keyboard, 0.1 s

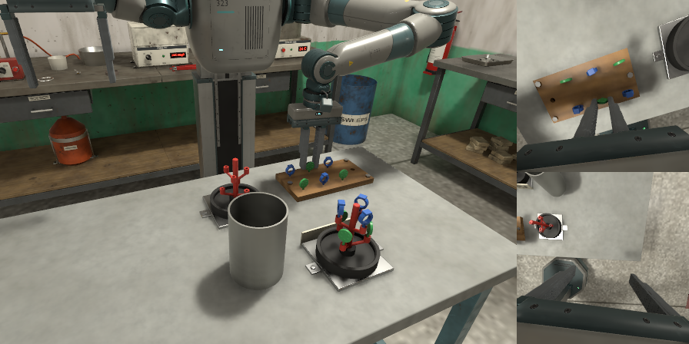R -356 182 655, 0 100 0, -95 0 -32, 128. L 148 441 798, 0 100 0, -97 0 -24, 24. Base. Camera 480, 1 51 86, 100 -2 0

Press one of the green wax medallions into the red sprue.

L> r5 x24
